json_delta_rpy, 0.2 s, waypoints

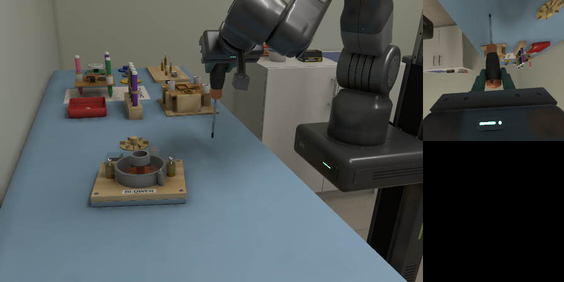R 446 21 1006, -1 -83 -55, 100 -1 0, 33. Base. Camera 682 799 1172, -26 -89 -38, -96 27 3

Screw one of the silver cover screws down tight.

{"arm": {"position": {"x": -0.2, "y": 2.7, "z": -14.7}, "rotation": {"roll": -0.1, "pitch": 0.2, "yaw": -0.1}, "grip": 0.22}, "base": {"forward": 0.0, "left": 0.2, "turn_left": 0.0}}
